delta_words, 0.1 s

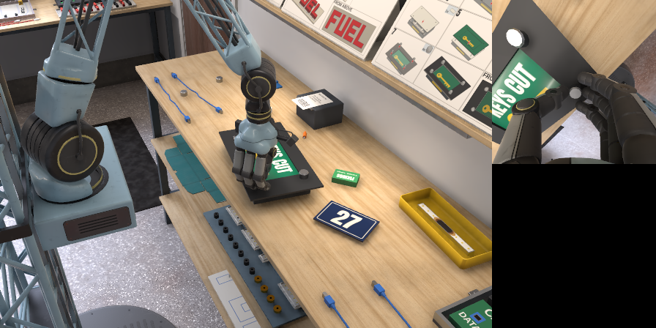R 20 790 1069, 0 100 0, -51 0 -86, 23, tips 0 -21 175, 30 15 176, 0 26 179, -30 14 176. Camera 869, -1 57 82, 100 2 0

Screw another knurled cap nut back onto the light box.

R left 1 ccw 21 open 2t500497500i500504500m500502499r500504500
